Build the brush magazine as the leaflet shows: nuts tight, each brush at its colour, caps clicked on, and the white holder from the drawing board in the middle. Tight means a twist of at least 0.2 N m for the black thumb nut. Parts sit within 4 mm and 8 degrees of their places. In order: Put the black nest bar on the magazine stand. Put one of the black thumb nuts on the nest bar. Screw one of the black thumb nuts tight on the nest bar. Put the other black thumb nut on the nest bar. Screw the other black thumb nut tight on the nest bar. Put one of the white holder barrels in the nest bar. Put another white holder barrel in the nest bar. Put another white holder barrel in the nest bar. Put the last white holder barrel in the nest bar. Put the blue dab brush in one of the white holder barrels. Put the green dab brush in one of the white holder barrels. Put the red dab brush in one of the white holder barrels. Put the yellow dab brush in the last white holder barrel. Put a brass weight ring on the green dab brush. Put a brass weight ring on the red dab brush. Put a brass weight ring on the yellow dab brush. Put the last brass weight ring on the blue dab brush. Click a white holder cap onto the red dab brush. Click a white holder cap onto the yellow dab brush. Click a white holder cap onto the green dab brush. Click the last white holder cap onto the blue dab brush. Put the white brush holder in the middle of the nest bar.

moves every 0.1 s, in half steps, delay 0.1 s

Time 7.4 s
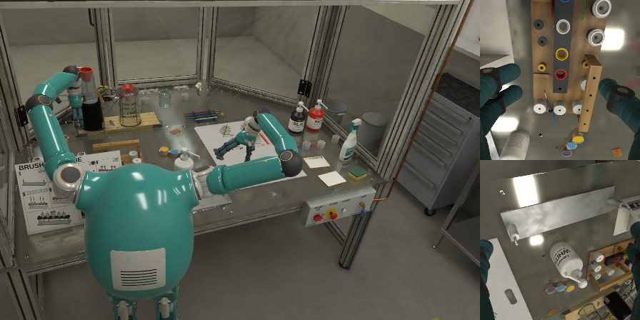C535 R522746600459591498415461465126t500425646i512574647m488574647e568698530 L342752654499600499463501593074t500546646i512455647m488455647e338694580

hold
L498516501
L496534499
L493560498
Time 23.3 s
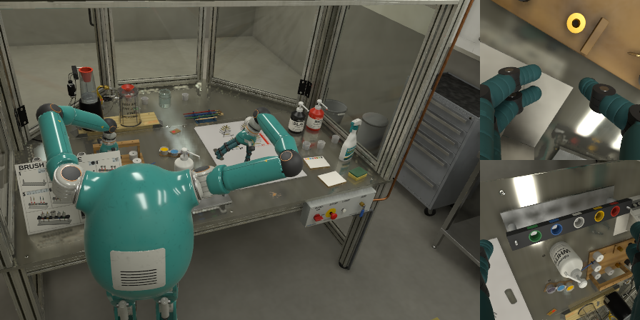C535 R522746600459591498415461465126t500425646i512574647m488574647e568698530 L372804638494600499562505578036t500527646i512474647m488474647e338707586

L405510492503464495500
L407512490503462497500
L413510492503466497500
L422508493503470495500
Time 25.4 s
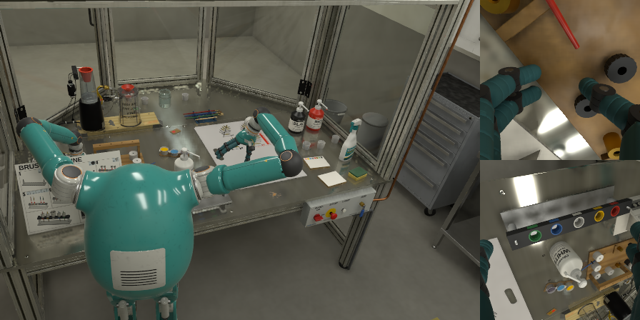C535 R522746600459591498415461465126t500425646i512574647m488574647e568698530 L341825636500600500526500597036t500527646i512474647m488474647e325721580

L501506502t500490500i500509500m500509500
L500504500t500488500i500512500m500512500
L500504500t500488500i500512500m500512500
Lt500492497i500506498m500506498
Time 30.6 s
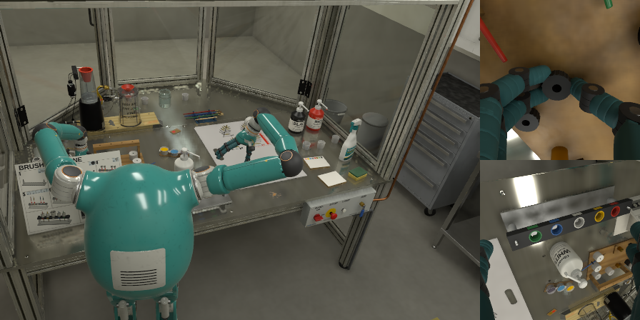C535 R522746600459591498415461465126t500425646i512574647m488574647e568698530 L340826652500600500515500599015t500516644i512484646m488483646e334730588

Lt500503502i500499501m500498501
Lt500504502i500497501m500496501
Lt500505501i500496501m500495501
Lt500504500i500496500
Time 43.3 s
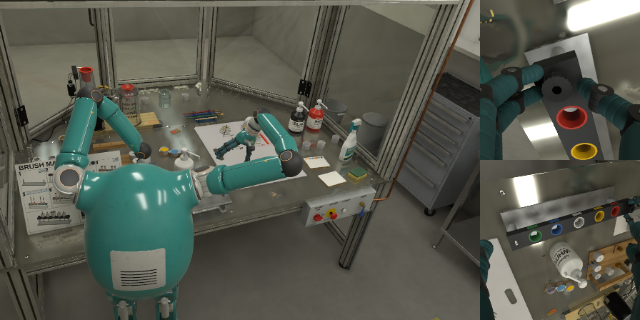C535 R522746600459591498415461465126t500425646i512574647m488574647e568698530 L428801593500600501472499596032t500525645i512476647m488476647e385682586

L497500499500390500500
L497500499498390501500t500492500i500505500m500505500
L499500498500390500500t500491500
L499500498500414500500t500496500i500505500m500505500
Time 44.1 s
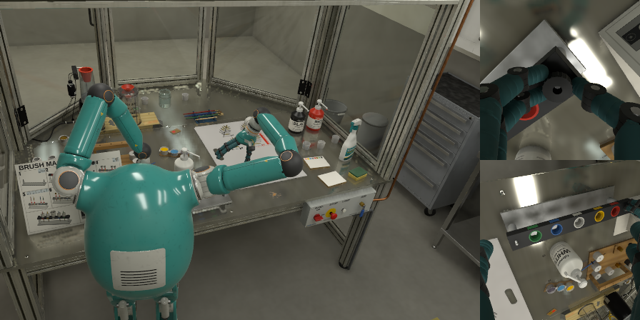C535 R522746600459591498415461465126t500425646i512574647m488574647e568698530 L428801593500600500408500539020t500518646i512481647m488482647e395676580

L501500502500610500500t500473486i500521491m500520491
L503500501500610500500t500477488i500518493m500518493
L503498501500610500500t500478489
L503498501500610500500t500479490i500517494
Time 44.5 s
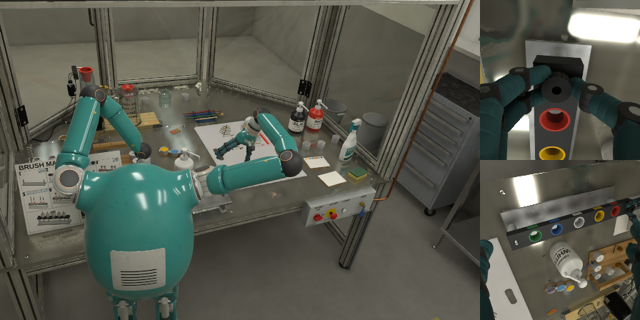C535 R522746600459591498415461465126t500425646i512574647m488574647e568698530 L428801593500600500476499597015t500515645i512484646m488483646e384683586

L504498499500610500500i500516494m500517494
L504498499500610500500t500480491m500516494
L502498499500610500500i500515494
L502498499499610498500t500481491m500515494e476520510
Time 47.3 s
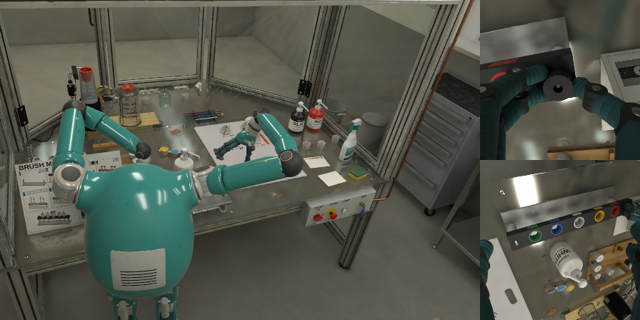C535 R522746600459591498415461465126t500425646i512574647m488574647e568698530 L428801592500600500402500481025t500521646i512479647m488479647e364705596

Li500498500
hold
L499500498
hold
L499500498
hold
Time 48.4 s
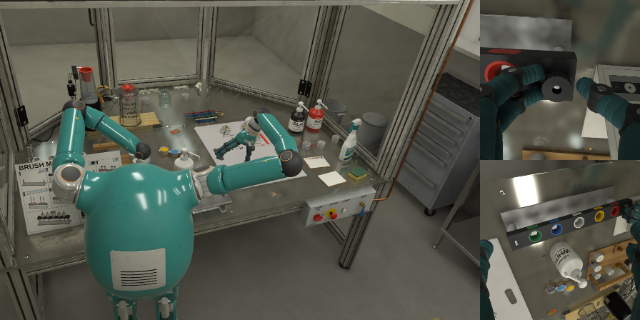C535 R522746600459591498415461465126t500425646i512574647m488574647e568698530 L428801592500600500419500441031t500525646i512477647m488477647e364703596

L502500499500390500500e510488497
L502500499500390500500
L502500499500390500500e511486496
L503500501500390500500
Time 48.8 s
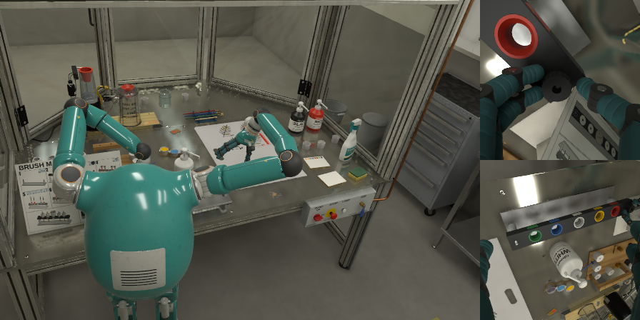C535 R522746600459591498415461465126t500425646i512574647m488574647e568698530 L429801591500600500489500401031t500525646i512477647m488477647e367701595

L503500501500388500500i500499500
L503500501500388500500e513484494
L501500502500390500500
L503500501500390500500
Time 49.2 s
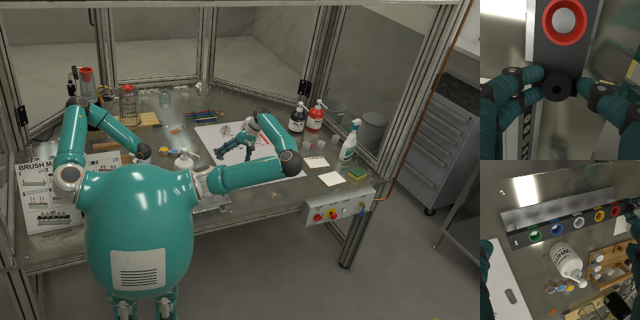C535 R522746600459591498415461465126t500425646i512574647m488574647e568698530 L429801592500600500559500419031t500525646i512477647m488477647e368699594

L501502502500390500500e515484495
L501500502500390500500
L501500502500390500500
L501500502500390500500e517482493
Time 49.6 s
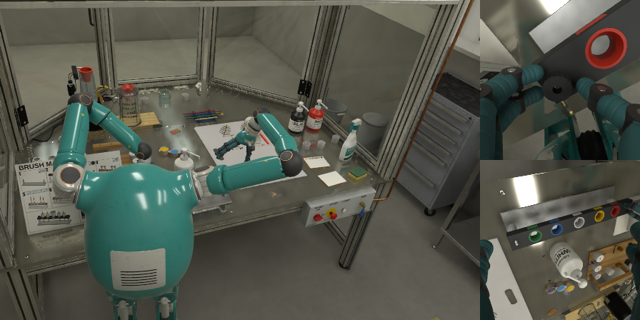C535 R522746600459591498415461465126t500425646i512574647m488574647e568698530 L429801592500600501600500499031t500525646i512476647m488477647e372695593

L499500503500390500500
L498500501500390500500e520478491
L496500501500390500500
L499500503500390500500
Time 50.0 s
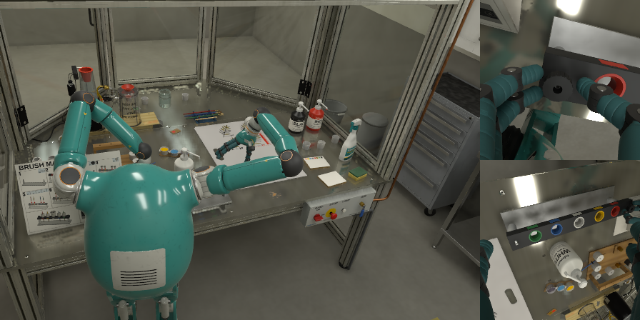C535 R522747600459591498415461465126t500425646i512574647m488574647e568698530 L429801592500600501569499573032t500524646i512476647m488473647e376690591

L499500503500388500500m500505499e527476485
L501500502500388500500m500507498
L498500501501390502500m500507499
L497502499498390501500m500504499
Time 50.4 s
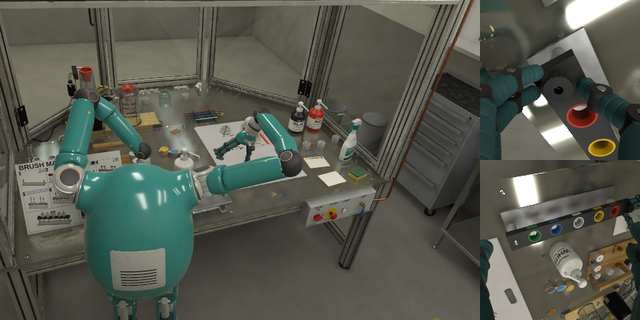C535 R522746600459591498415461465126t500425646i512574647m488574647e568698530 L428801593500600501492499600031t500524646i512476647m488476646e382685588

L497500499500390500500m500501500
L497500499500390500500t500496500i500504500m500503500e545470475
L499500498500390500500t500495500i500505500m500504500
L499502498500398500500t500499500
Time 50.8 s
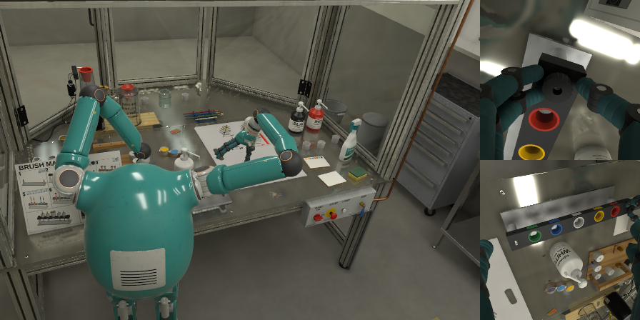C535 R522746600459591498415461465126t500425646i512574647m488574647e568698530 L428801593500600500421500561027t500523646i512478647m488479646e390679583

L499502498500434500500t500502500i500505500m500504500
L499500498500482500500i500501500m500504500
L498500501500542500500t500488496i500507497m500507497
L499502503498588501500t500475490i500516494m500516494
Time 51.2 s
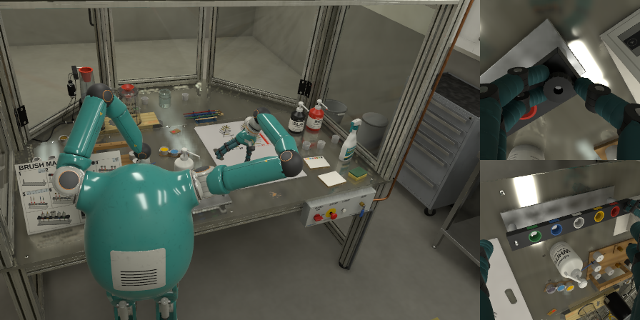C535 R522746600459591498415461465126t500425646i512574647m488574647e568698530 L428801592500600500405500532024t500523645i512482647m488482647e393677581

L499502503498608501500t500468483i500523489m500523489
L500500500500612500500t500472485i500522490
L502500499502610499500i500523490m500523489
L502498499500610500500
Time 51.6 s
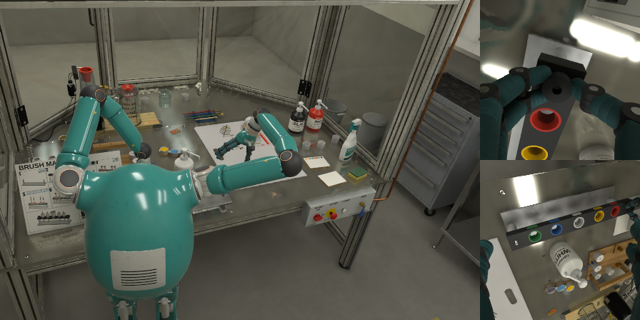C535 R522746600459591498415461465126t500425646i512574647m488574647e568698530 L428801593500600500456500590014t500516644i512484645m488484645e384683587

L502498499500612500500m500523490
L502498499500610500500
L501498497500610500500
L501498497499610498500
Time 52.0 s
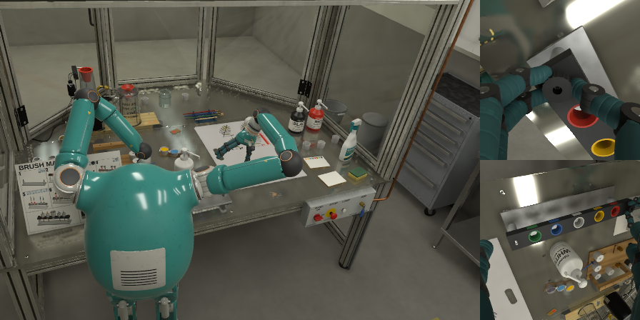C535 R522746600459591498415461465126t500425646i512574647m488574647e568698530 L429801593499600500536500593014t500516644i512484645m488485645e377690591

L501498497499610498500e480520509
L501498497500612500500
L501498497502612499500
L501498497499610498500e483516505
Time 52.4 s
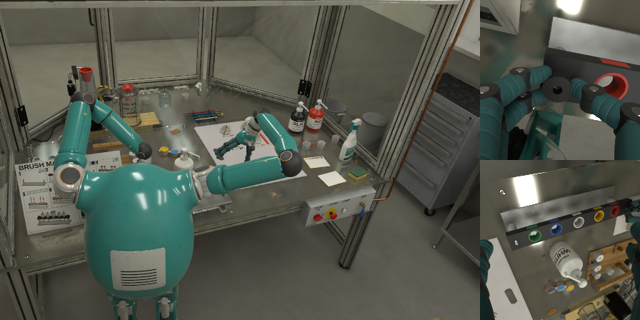C535 R522746600459591498415461465126t500425646i512574647m488574647e568698530 L429801593500600500594500535014t500516644i512484645m488485645e372694593

L501500496499610498500
L501500496500610500500
L499498496500610500500e487514504
L499498496499610498500
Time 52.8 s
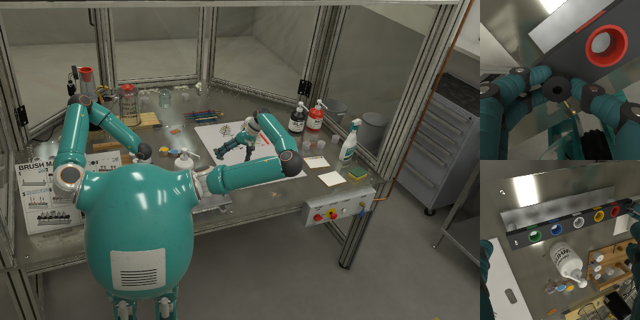C535 R522746600459591498415461465126t500425646i512574647m488574647e568698530 L429801592500600500589500455014t500516644i512484645m488485645e370698594

L499500496499610498500e487512504
L499500498499612498500
L499498498500612500500
L497500499500610500500e490512501
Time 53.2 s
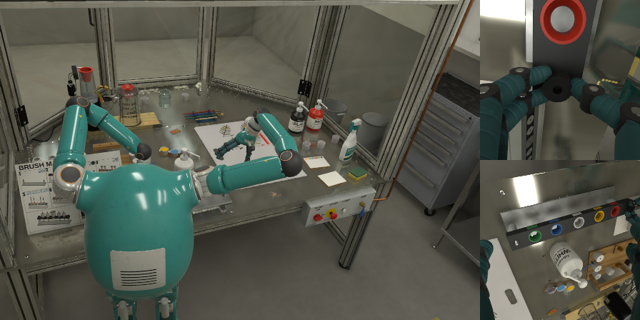C535 R522746600459591498415461465126t500425646i512574647m488574647e568698530 L429801592500600500527500404014t500516644i512484645m488485645e367701595

L497500499498610501500
L497500499498612501500
L497500499497612499500e490510503
L498500501497610499500
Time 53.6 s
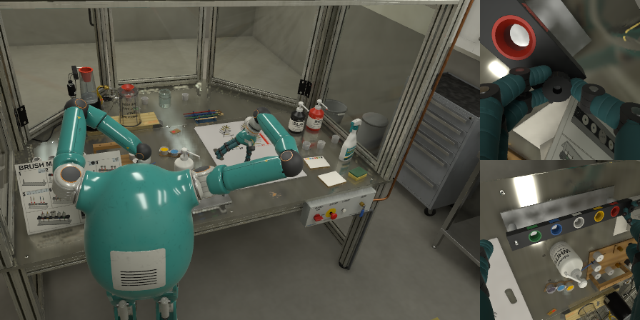C535 R522746600459591498415461465126t500425646i512574647m488574647e568698530 L428801592500600500456500410014t500516644i512484645m488485645e365703596

L498500501500610500500
L498500501500604500500t500480490i500517493m500517493e496508501
L500500500498566501500t500493497i500506498m500506498
L499500498499526503500t500501500i500499500m500499500
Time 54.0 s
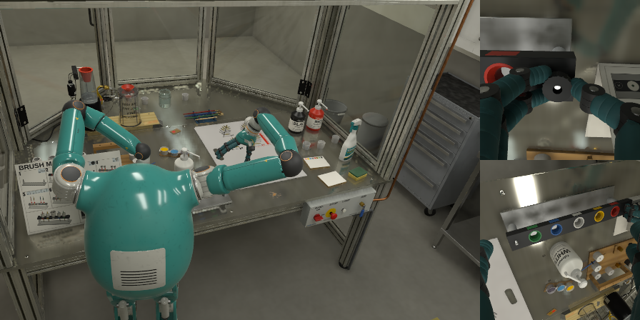C535 R522746600459591498415461465126t500425646i512574647m488574647e568698530 L428802592500600500405501470014t500516644i512484645m488485645e363705596

L499500498t500502500i500498500m500498500
L499500498500500500500t500502500i500497500m500497500
Lt500502500i500497500m500497500
Lt500502500i500497500m500497500
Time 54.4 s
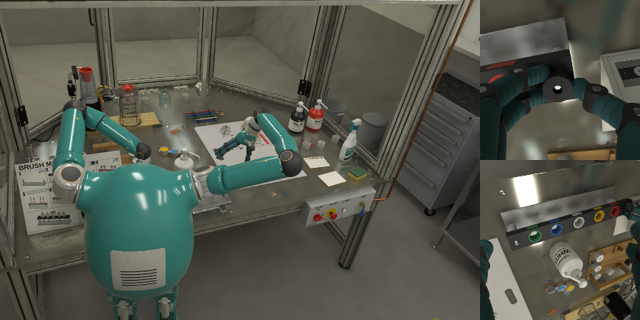C535 R522746600459591498415461465126t500425646i512574647m488574647e568698530 L428801592500600500402500481020t500519644i512482646m488482646e364705596

L500500500500492500500t500501500
L500500500500454500500
L499500498500412500500m500499500
L501500497501394502500e510488497
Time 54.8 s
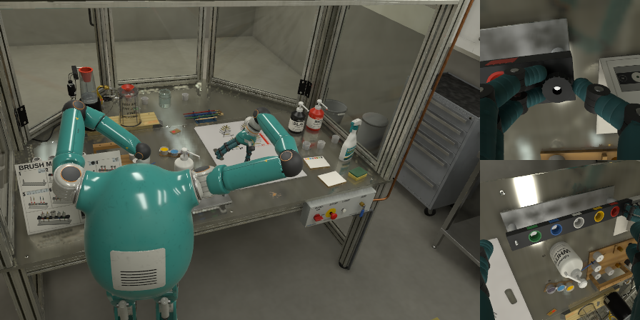C535 R522746600459591498415461465126t500425646i512574647m488574647e568698530 L428801592500600500406500467024t500521644i512480646m488480646e364705596

L502500499500390500500
L502500499500390500500e510488497
L502502499500390500500i500499500m500499500
L503500501500390500500t500501500e512488498
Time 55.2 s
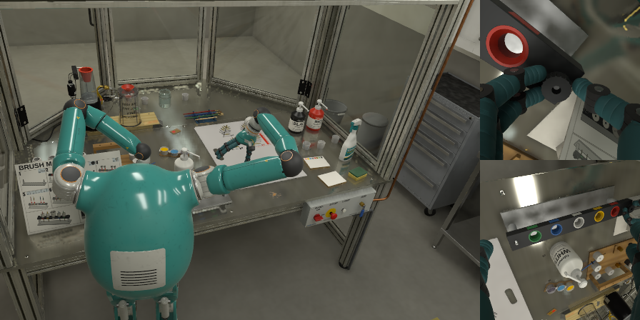C535 R522746600459591498415461465126t500425646i512574647m488574647e568698530 L428801591500600500469500405024t500521644i512479646m488479646e366702595

L503500501500390500500i500498501m500499501
L503500501500388500500
L502500499500388500500e511486494
L500502500500390500500
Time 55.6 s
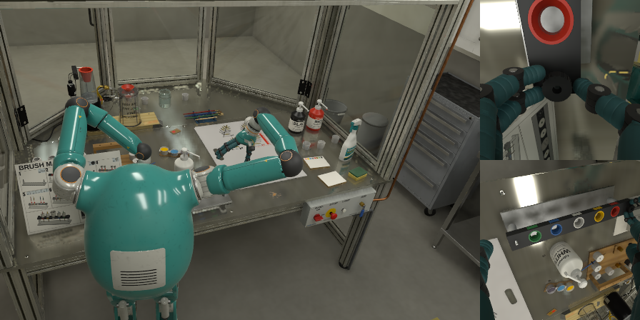C535 R522746600459591498415461465126t500425646i512574647m488574647e568698530 L429801592500600500550500413026t500521644i512478646m488478646e368699595

L501502502500390500500e513484496
L501502502500390500500
L501502502500390500500
L501502502500390500500e515482493
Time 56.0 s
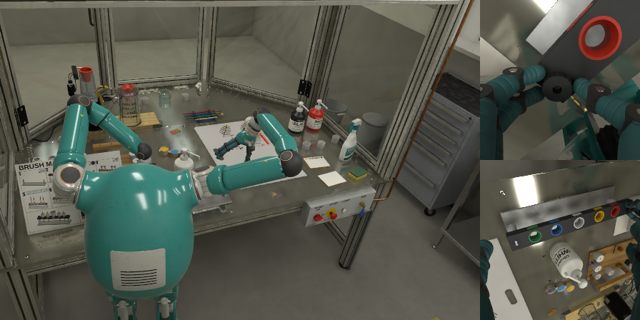C535 R522747600459591498415461465126t500425646i512574647m488574647e568698530 L429801592500600501598500478026t500521644i512479646m488478646e371696594

L499502503500390500500i500499500
L498500501500390500500
L498500501500388500500e517480493
L498500501500390500500
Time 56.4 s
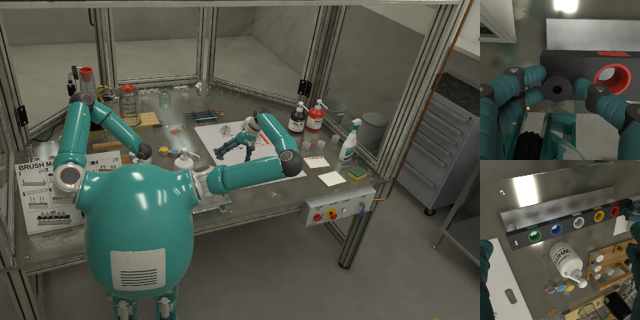C535 R522746600459591498415461465126t500425646i512574647m488574647e568698530 L429801593500600501582500557026t500521644i512479646m488477647e374692592

L501500502500390500500m500503499
L501500502500388500500e525474486
L501502502500388500500t500501501m500509498
L499500503500390500500m500508498
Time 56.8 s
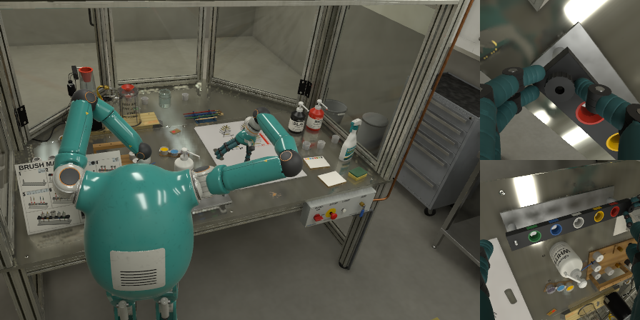C535 R522746600459591498415461465126t500425646i512574647m488574647e568698530 L428801593500600500513500599028t500522644i512478646m488474647e379687589

L498502501500390500500m500507498
L496502501501390502500m500507498
L496502501501390502500t500498501i500502501m500503499
L496502501500388500500t500502501i500503501m500502499
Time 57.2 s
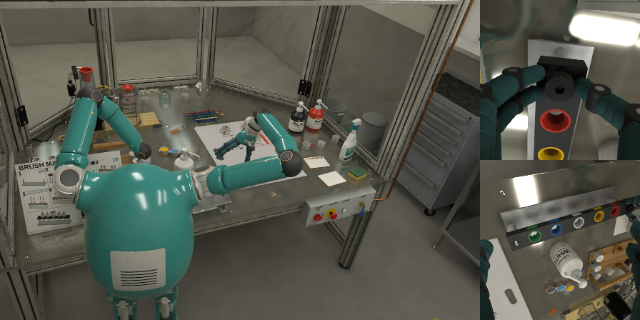C535 R522746600459591498415461465126t500425646i512574647m488574647e568698530 L428801592500600500436500577030t500522645i512478646m488471647e386682585

L497502503502396499500i500504501m500503499
L498502507501432502500i500505500m500503498
L498502513501480502500i500504500m500501498
L499502517502536499500t500488496i500507497m500512497
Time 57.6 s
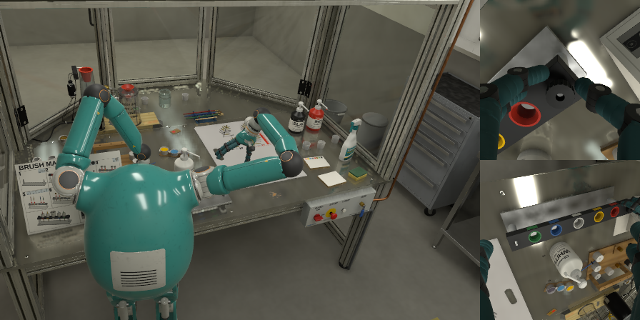C535 R522746599459591498415461465126t500425646i512574647m488574647e568698530 L428801590499600499404500529036t500523646i512483646m488458648e391679582

L499502517504582499500t500476490i500515494m500523495
L501502510501606497500t500468484i500521490m500531493
L512498513501612496500i500516492m500526494
L523498514503614495500i500508496m500521495
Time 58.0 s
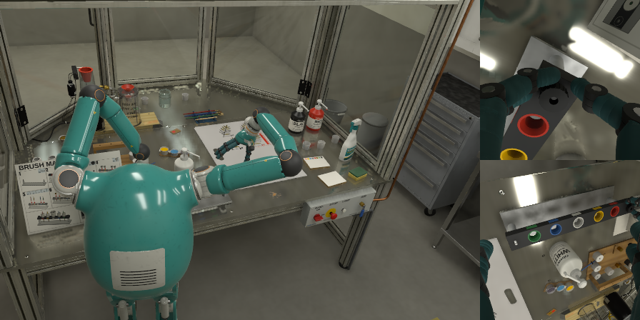C535 R521746600459591498415461465126t500425646i512574647m488574647e568698530 L425802591498600499437500577016t500517644i512499639m488469645e382683587

L534498514502616493500t500476486i500501500
L527498512503616497500t500486492
L527496506501618496500t500485491
L526498496501618496500e490524514
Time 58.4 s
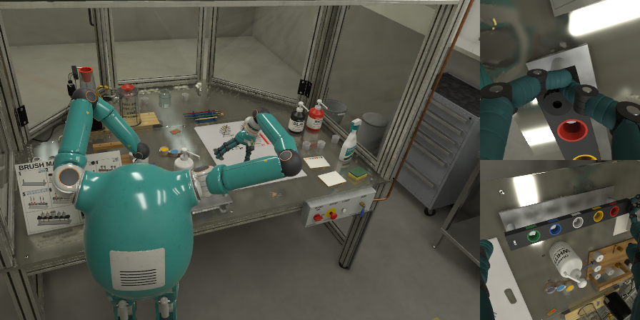C535 R522746600459591498415461465126t500425646i512574647m488574647e568698530 L426802594499600500514500599007t500509641i512502638m488468646e375689591

L523498493501616496500e493520511
L518496492501614497500t500481490i500508498m500521494e490516507
L514496491499610498500e490518507
L509498489499572498500t500482490i500509498
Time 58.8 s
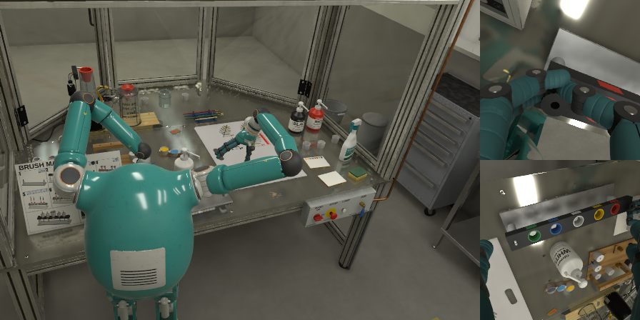C535 R522746600459591498415461465126t500425646i512574647m488574647e568698530 L428802594499600501577500564000t500505640i512501639m488479644e373693592

Lt500482491m500512497
Lt500486493i500506499m500509498
L501500497500500500500t500488495i500504500m500506499
Lm500507498
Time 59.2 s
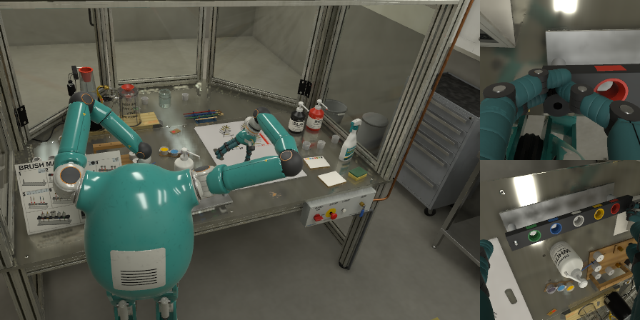C535 R522746600459591498415461465126t500425646i512574647m488574647e568698530 L429802594500600501592499538000t500505642i512502641m488481644e372694593

L501500496t500487494i500506499m500508498
L501500496t500486493
Li500507498m500509498
Li500507497
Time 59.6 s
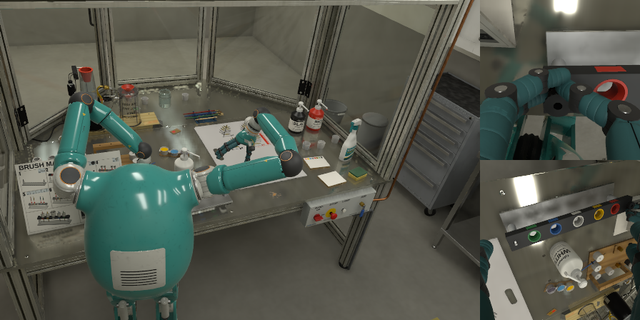C535 R522746600459591498415461465126t500425646i512574647m488574647e568698530 L429801594500600501592500539000t500504643i512501642m488482645e372694593

Lt500491495i500502499m500506498
Lt500506500i500488503m500499500
Lt500521502i500476504m500492501
Lt500524502m500490502
Lt500524503i500479503m500491502
Lt500518501i500486501m500495501
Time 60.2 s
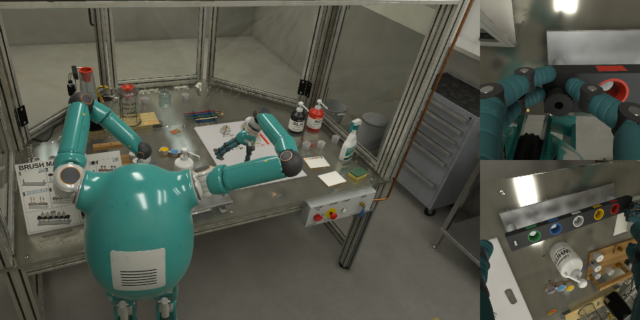C535 R522746600459591498415461465126t500425646i512574647m488574647e568698530 L429801594500600501592500539026t500522644i512482646m488475646e372694593

Lt500513501i500488501
Li500495500
L501502497i500499500
L504502492t500503501i500502500
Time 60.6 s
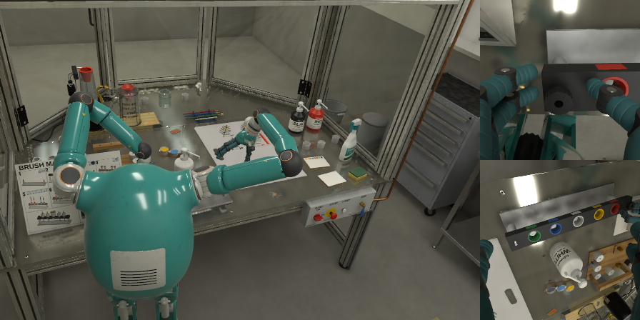C535 R522746600459591498415461465126t500425646i512574647m488574647e568698530 L429801594500600501592499539047t500535645i512470647m488472647e372694593

L506502487t500501501
L509500482498502501500t500499500
L509500482t500497500
L506500487t500495500
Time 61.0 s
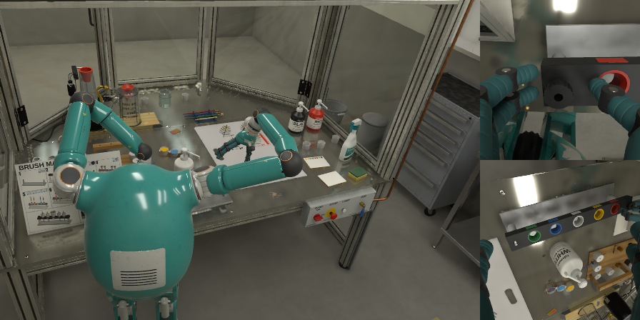C535 R522746600459591498415461465126t500425646i512574647m488574647e568698530 L430801591500600501592500538047t500536646i512472647m488472647e374694593

Lt500494500
Lt500493500
Lt500494500
Lt500495499
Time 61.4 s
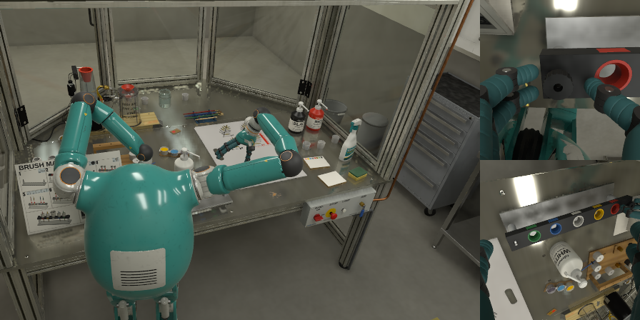C535 R522746600459591498415461465126t500425646i512574647m488574647e568698530 L431801590500600501592500538042t500531646i512472647m488472647e374693593

hold
Le488516508
L502500499e471540515
Lt500501500e460556519
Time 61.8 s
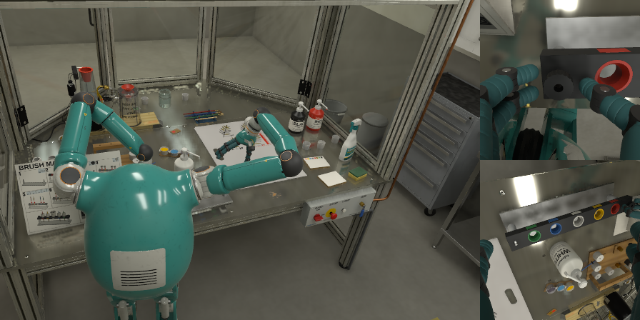C535 R522746600459591498415461465126t500425646i512574647m488574647e568698530 L431801590500600500593500538038t500527645i512472647m488472647e371698594

Lt500502501e461560517
Le463564516
Le466566513
Lt500501500e472564511
